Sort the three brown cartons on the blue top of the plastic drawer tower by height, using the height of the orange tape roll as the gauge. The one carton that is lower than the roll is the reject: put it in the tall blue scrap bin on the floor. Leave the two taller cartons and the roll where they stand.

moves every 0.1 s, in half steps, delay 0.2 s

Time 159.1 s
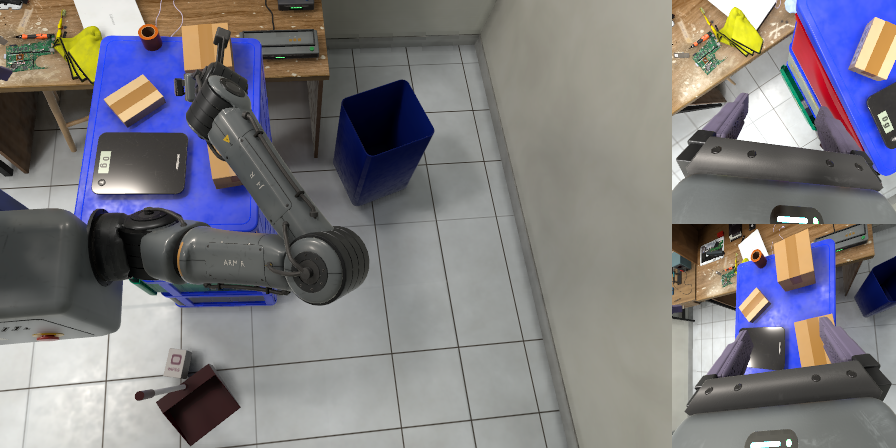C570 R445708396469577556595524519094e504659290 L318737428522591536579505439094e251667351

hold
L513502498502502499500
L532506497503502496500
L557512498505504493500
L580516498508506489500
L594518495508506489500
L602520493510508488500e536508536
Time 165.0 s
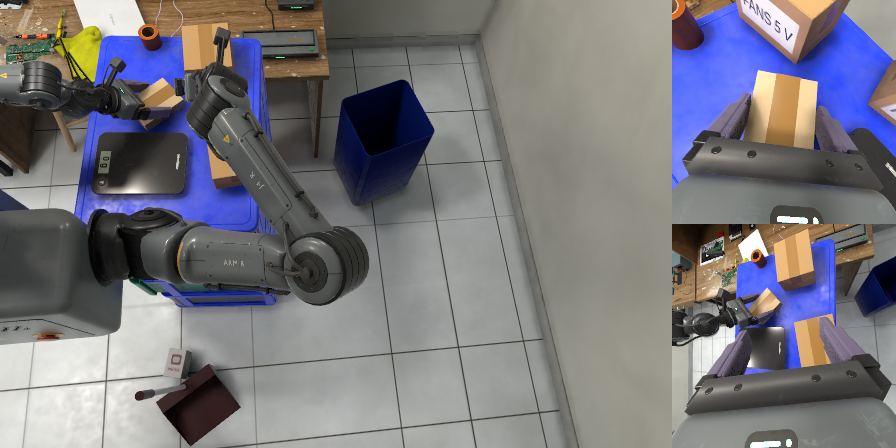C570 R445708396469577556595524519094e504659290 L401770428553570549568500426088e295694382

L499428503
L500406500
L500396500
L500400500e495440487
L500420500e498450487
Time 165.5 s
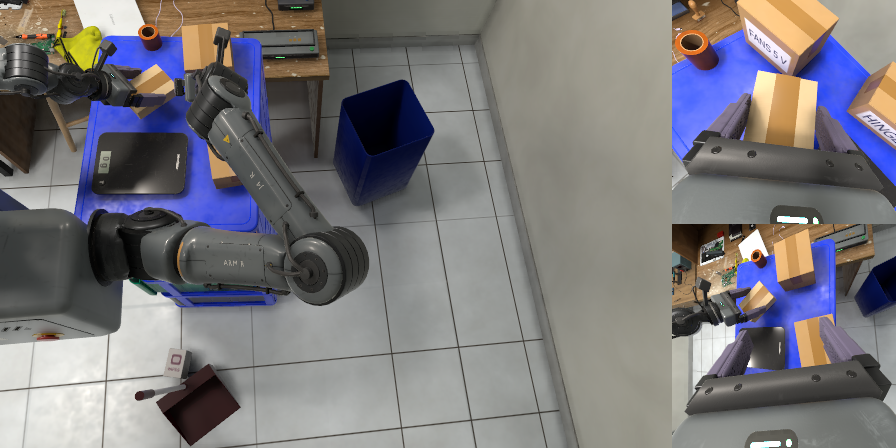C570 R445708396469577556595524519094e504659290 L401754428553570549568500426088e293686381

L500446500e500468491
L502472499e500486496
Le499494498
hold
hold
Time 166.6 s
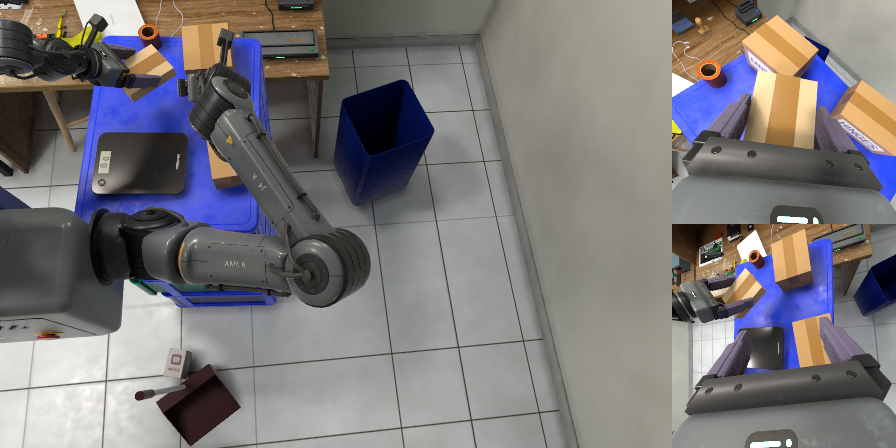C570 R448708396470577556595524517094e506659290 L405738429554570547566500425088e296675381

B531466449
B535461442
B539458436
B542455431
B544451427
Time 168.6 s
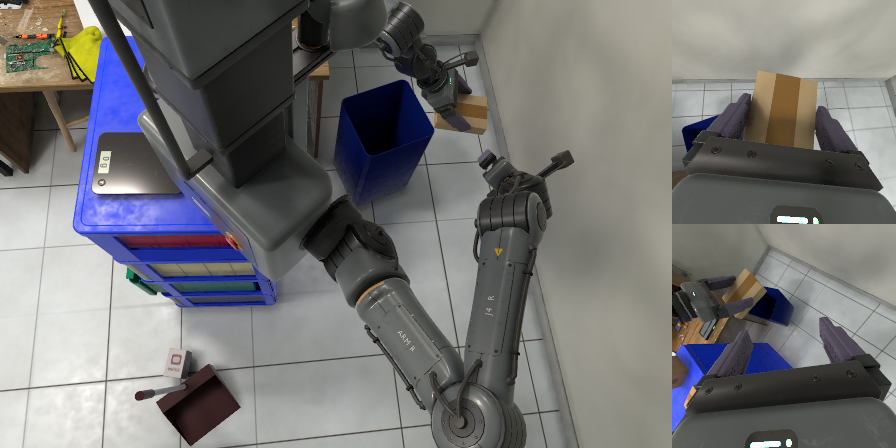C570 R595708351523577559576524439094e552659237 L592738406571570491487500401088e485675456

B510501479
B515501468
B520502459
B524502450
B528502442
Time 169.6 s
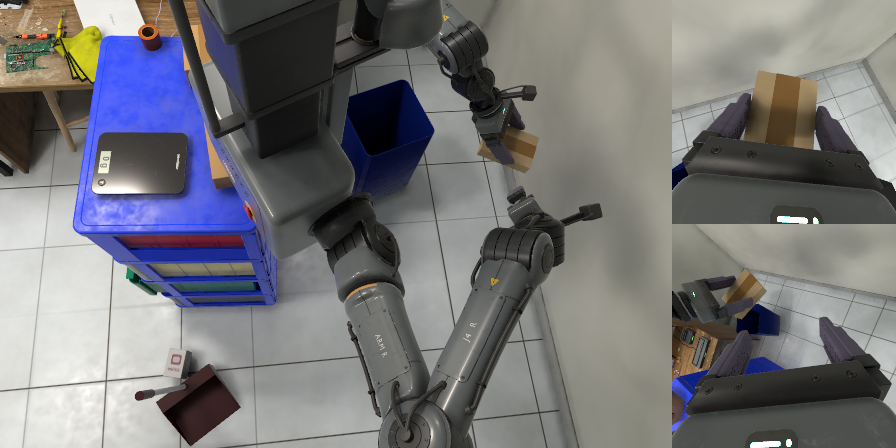C570 R606708330538577551557524421094e533659232 L618738384566570472461500408088e532675461

B537502421
B536502424
B535502427
B533502431
B530501436
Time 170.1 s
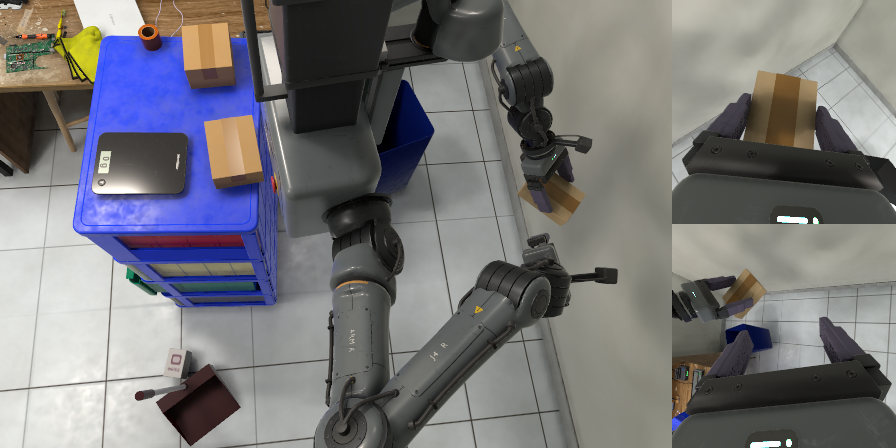C570 R612708302553577536528524407094e513659232 L640738349553570452433500425088e579675452

B527501443
B523501451
B519501460
B514501470
B509501480
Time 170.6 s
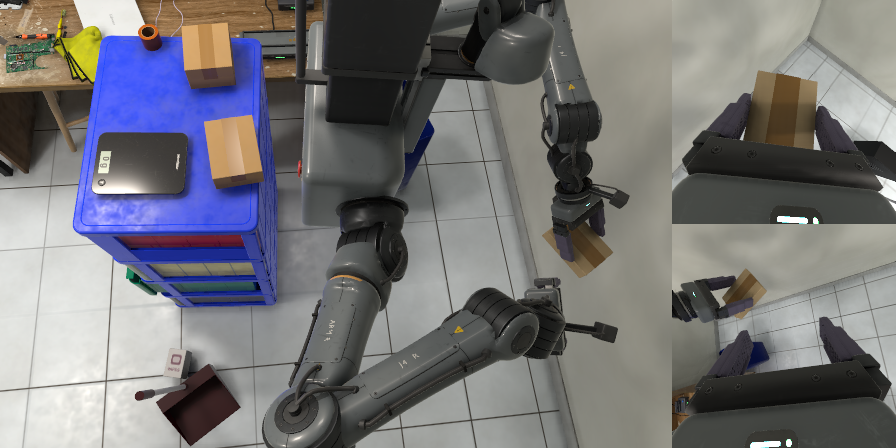C570 R610708281559577523506524403094e498659237 L649738320541570441418500443088e613675435

B504501490
hold
hold
hold
hold
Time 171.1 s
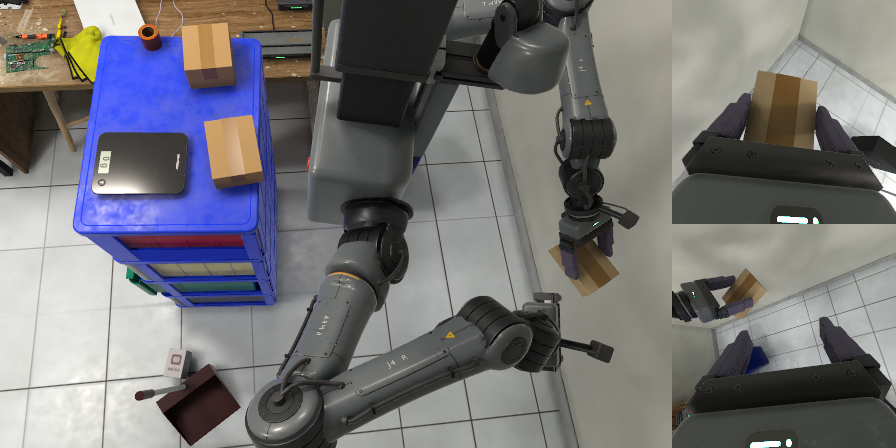C570 R608708275561577519499524403094e493659239 L650738312537570439414500449088e622675428

L509514513500494500500
L517532529501486502500
L525548546500480504500
L530560554500476504500
L532570564500474504500
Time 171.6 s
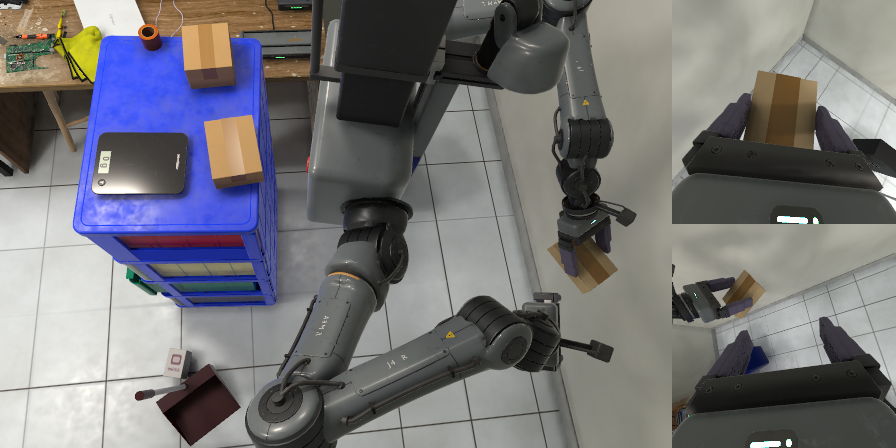C570 R608708275561577519499524403094e493659239 L651740314539570440416500446088e622677430

L532576571501474506500
L529576575501474506500
L524578575500474504500e500532536
L520576575502476504500
L517576579502476504500
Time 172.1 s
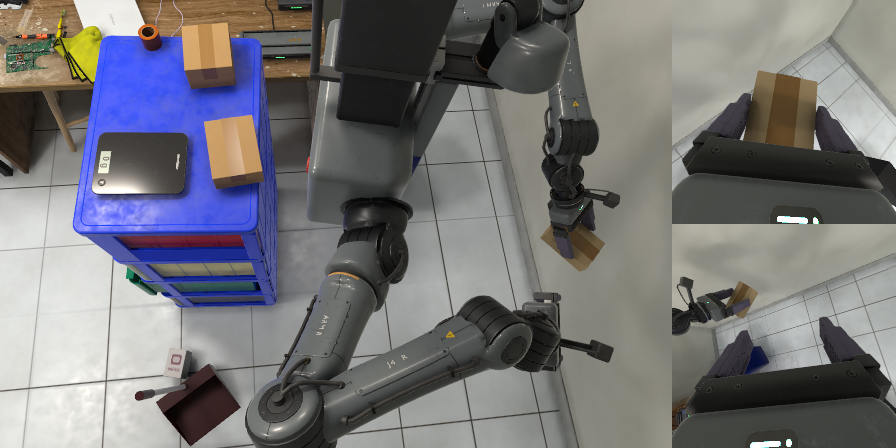C570 R608708276561577519499524403094e493659239 L660761333549573451433496426088e624687439

L514576580500476504500
L509576580500478504500
L506574582500480504500
L502572584500480504500
L498570584502480504500e487532545
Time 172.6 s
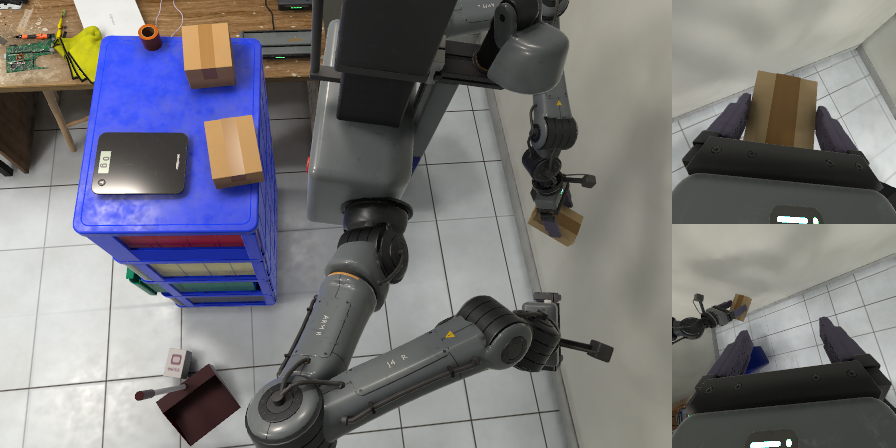C570 R608708276561577519499524403094e493659239 L664782355556575464452494413088e623697450

L496568585502480504500e484526539
L491568585499480503500e480528544
L488566587499482503500e476528546
L483564587502482504500
L481564588502482504500
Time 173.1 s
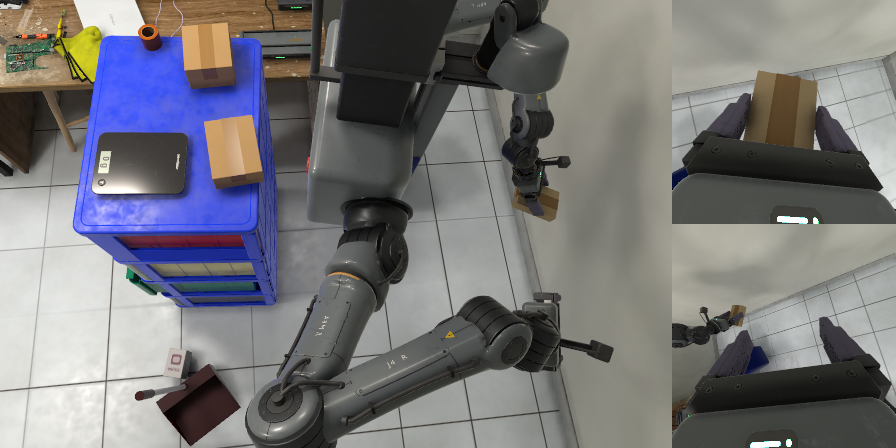C570 R609708275561577519499524403094e493659239 L663802378559577475470492405088e618707462

L480560589499482503500e459542556
L476558590499482503500e454542559
L470556591500482504500e449538559
L470554591502482504500e452532551
L467554590501482502500e450528548
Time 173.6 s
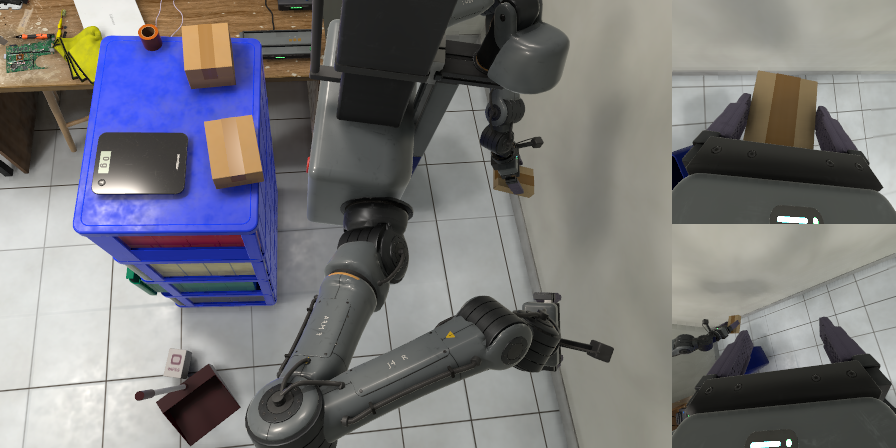C570 R608708276561577519499524403094e493659239 L657819403560579486487492401088e609716476

L463550590499482503500e448526544
L459548592500482504500e451518540
L459546592500482504500e450516539
L456544591499480503500e448516535
L452542591502480504500
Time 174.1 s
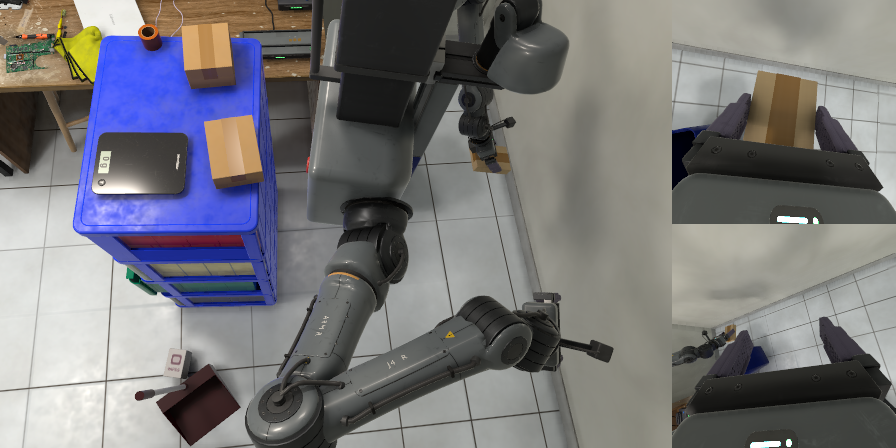C570 R608708276561577519499524403094e493659239 L647834428558581496504492400088e595723489

L449538590502480504500
L449536590500480504500e452508529
L445534590500480504500
L442534590502478504500
L444532589502478504500
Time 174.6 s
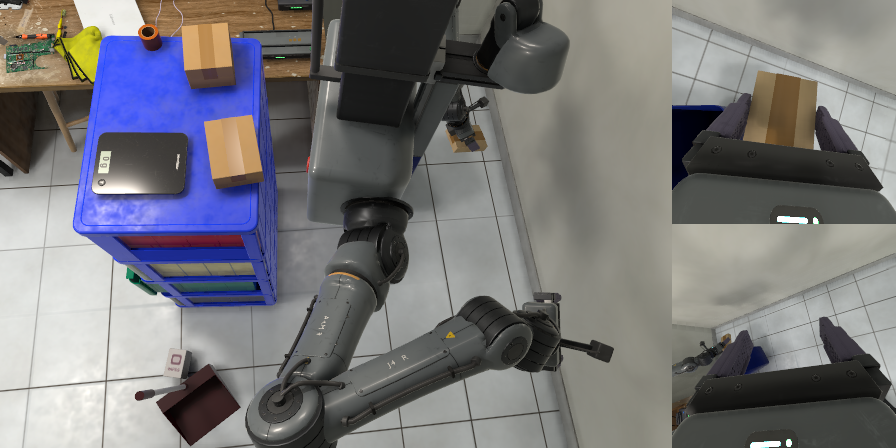C570 R609708275561577519499524403094e493659239 L634845453555583507524493403088e581726497

L441530588500476504500
L438528590500476504500
L435526589500476504500
L433526585500476504500
L433526585503474505500
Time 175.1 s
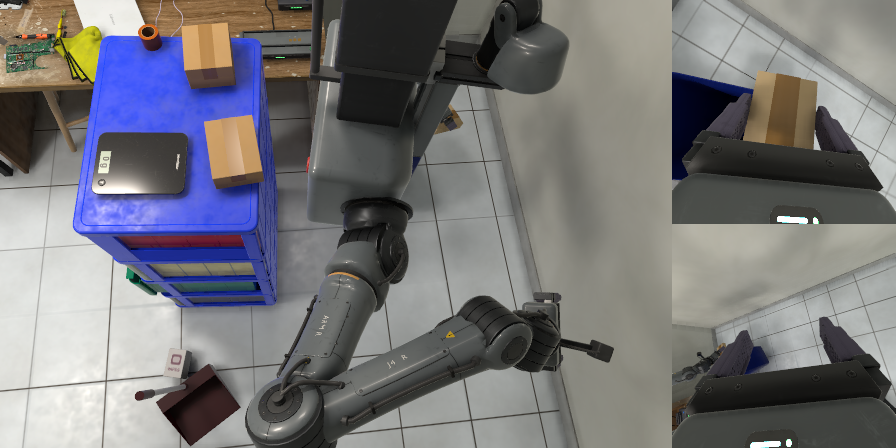C570 R608708275561577519499524403094e493659239 L617854478549585519544495410088e572726502

L430524584503472505500
L431522582501472506500
L435518575500474504500
L442516563500478504500
L454512546500482504500
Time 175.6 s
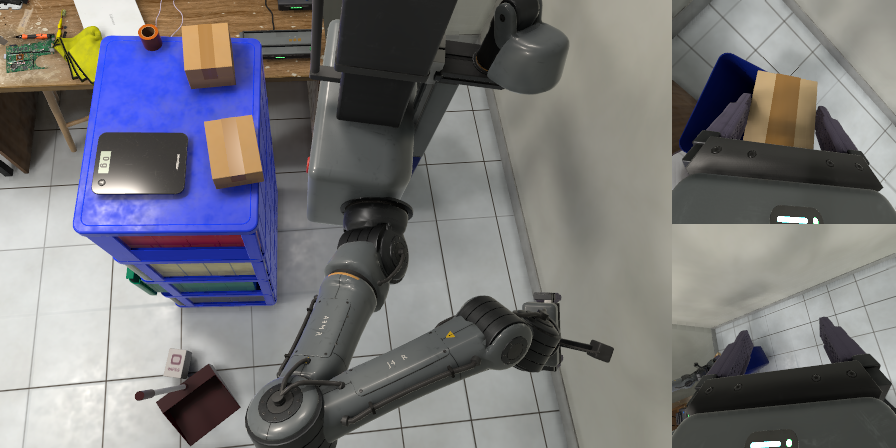C570 R608708275561577519499524403094e493659239 L598861501538587531565498424088e566726505

L469508531502488504500
L486504516501494502500
hold
hold
hold
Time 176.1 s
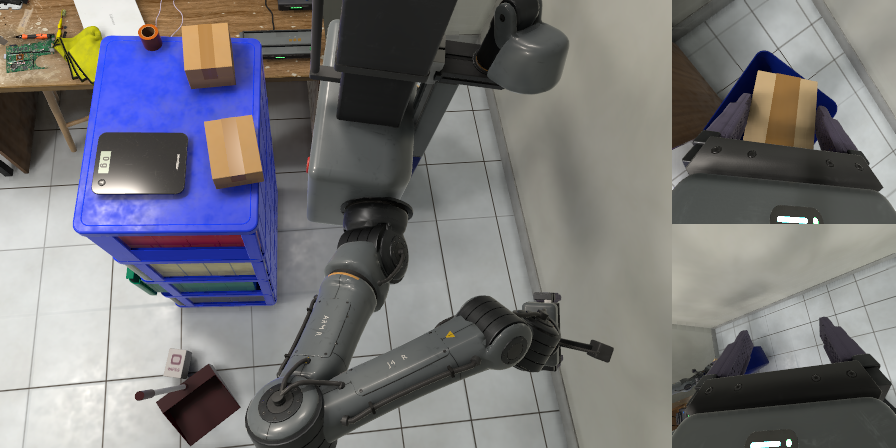C570 R608708275561577519499524403094e494659239 L587864512531588536576500435088e563726505

R500510500e500508500 L500508500e496508502
R500524500e500524500 L500522500e496524502
R500538500e500538500 L498538501e500538500
R500548500e501544497 L500548500e503548496
R500550500e501544497 L500550500e503550496
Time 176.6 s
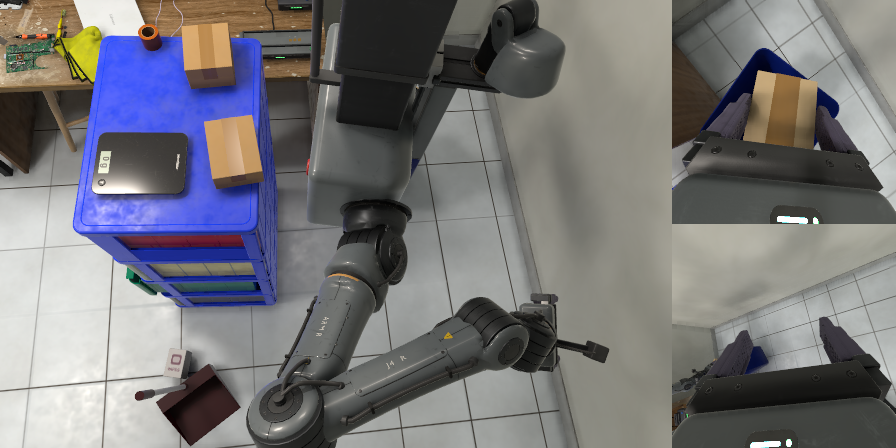C570 R608712275561577519499524403094e494661239 L587868512531588536576500435088e563729505

R500544500e500542500 L500544500e502544499
R500544500e500542500 L500540500e500542500
R500540500e500540500 L500538500e498538501
R500536500e500540500 L500536500e498536501
R500528500e499536503 L500528500e496528506
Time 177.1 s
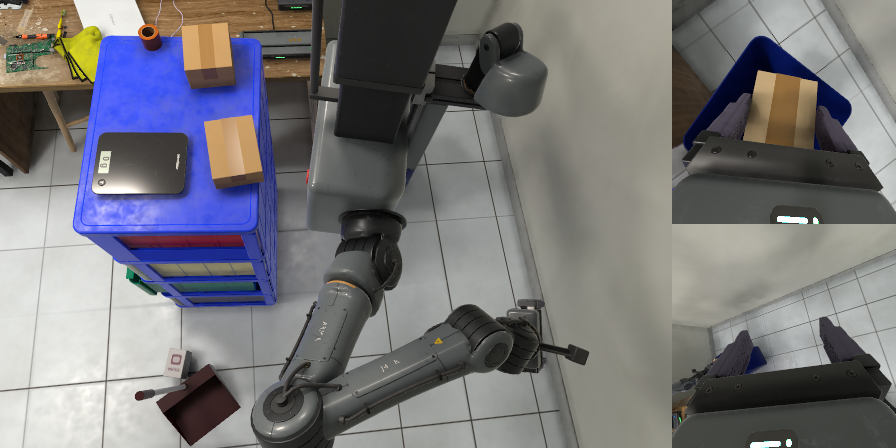C570 R609725275561577519499524403094e494673238 L587881512531588536576500435088e564742504

R500514500e497522504 Le496514506
hold
hold
hold
hold
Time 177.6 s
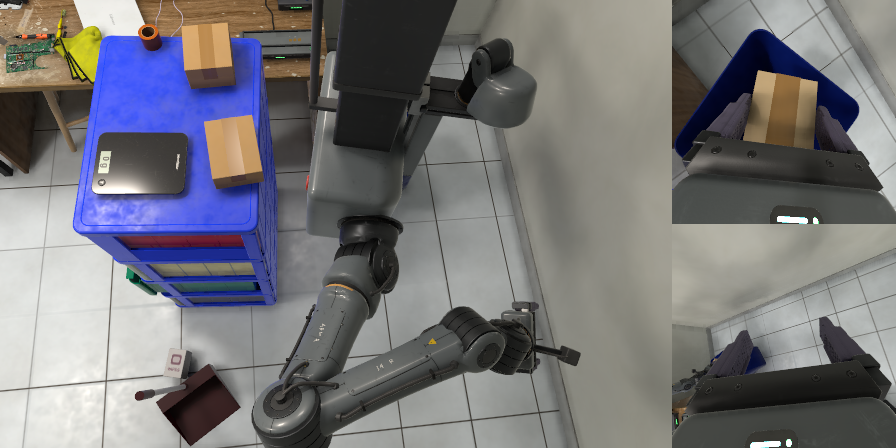C570 R608729275561577519499524403094e493680239 L587885512531588536576500435088e563748505

hold
R501504502 L500504500
R501508502e500508500 L500508500e498510501
R500516500e500516500 L500514500e498514501
R500522500e498522501 L498520501e498520501
R500528500e500528500 L500528500e500528500
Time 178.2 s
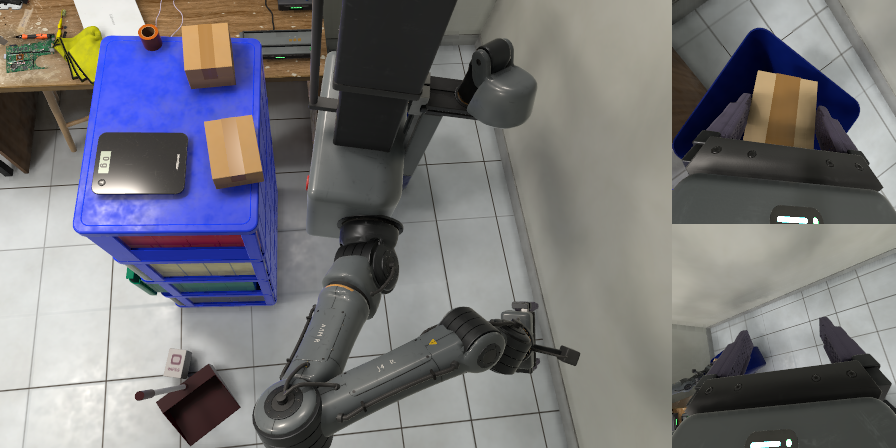C570 R609731276561577519499524403094e494681239 L587887512531588536576500435088e563749505

R500534500e500536500 L500534500e500534500
R500538500e500540500 L500538500e500538500
R500544500e500542500 L500544500e500544500
R500550500e501546497 L500550500e501550497
R500552500e501546497 L500552500e503552496
